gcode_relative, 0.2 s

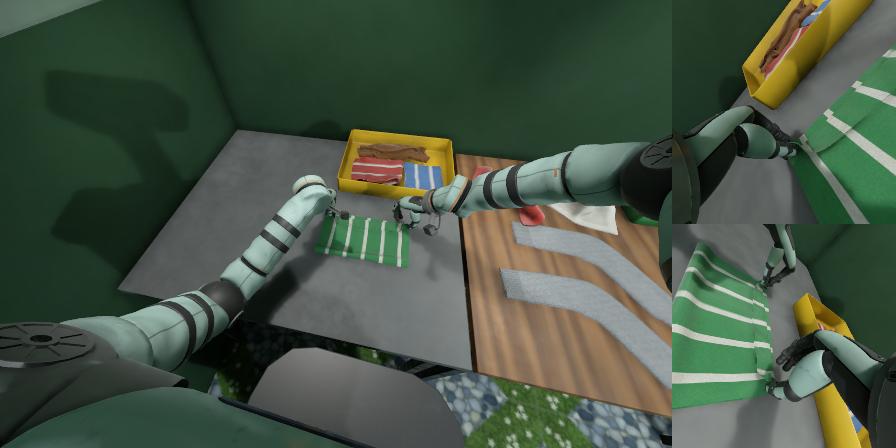R 559 -53 821, -1 0 -100, 59 80 -1, 26, tips 13 20 105, 18 59 105, 3 59 105. L 560 164 800, 0 0 -100, -100 -3 0, 0, tips 13 -37 105, 17 -44 106, 3 -38 105. Base. Head 14 49. Camera 122 20 1382, 56 16 -81, 25 -97 -3

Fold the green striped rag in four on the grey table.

T1 G91 G1 X0.0 Y-0.2 Z-6.1 A0.0 B0.0 C0.0 S26.1
